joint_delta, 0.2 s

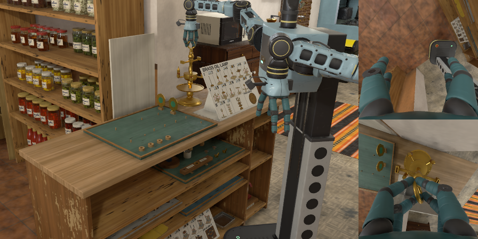R joints 11 108 -21 58 110 -92 88, 308 -704 350, -1 0 -100, -57 -82 0, 0, tips 19 -14 130, 19 2 129, -19 14 131, -19 0 128. L joints 92 116 -73 133 -78 104 -72, 264 427 336, 0 0 -100, 0 -100 0, 112, tips 19 66 131, 19 -66 131, -19 -66 131, -19 66 131. Torso joints 783. Base. Camera 700 1420 751, -14 -92 -37, -99 15 1

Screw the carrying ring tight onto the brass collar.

R478527473506553525497499t500499500i500501500m500501500r500499500 L501501501499501501498500 T499 B500500500
